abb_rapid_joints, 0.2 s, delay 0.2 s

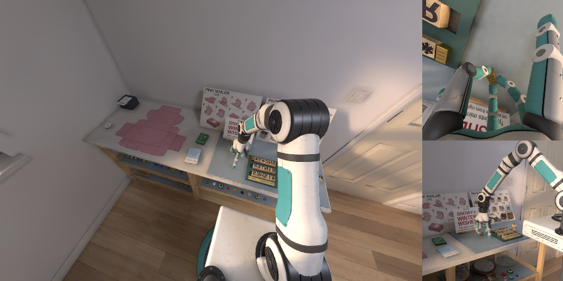R joints -21 40 104 0 35 -45, 557 189 41, 1 0 -100, 42 91 1, 22, tips 0 -18 147, 104 -34 137, 9 12 145, -13 19 147, -102 -33 138. Torso joints 688. Base. Camera 15 211 827, 59 19 -78, 30 -95 0
MoveAbsJ [-20.7,40.4,103.7,0.2,35.4,-44.9], vmax, fine, tool0;
g_MoveTo 21.9;
Set_thumb [0.0,-18.4,146.5];
Set_index [103.7,-33.7,137.1];
Set_middle [9.2,12.4,144.9];
Set_ring [-12.9,19.1,147.4];
Set_little [-102.1,-33.4,138.0];
Set_torso [687.6];
Set_base [0.0,0.0,0.0];

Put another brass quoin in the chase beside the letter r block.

MoveAbsJ [-18.5,35.0,106.6,0.4,40.1,-33.3], vmax, fine, tool0;
g_MoveTo 7.0;
Set_thumb [0.0,-13.4,144.6];
Set_index [96.6,-31.4,140.8];
Set_middle [8.2,12.4,144.9];
Set_ring [-9.9,12.1,144.4];
Set_little [-98.9,-32.2,140.8];
